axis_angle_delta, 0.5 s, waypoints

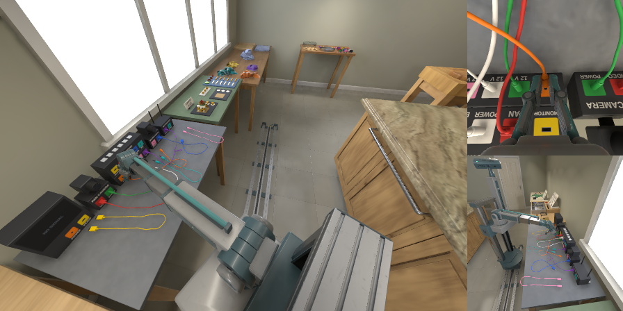R 824 104 56, 45 22 -87, -45 89 -1, 12. Base. Camera 7 109 805, 45 -52 -73, -76 -65 0

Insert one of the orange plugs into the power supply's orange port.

position: 1.2 0.6 -0.2; rotation: 0.38 -0.86 -0.34 0.1; gripper: 0.0
base: 0.0 0.0 0.0
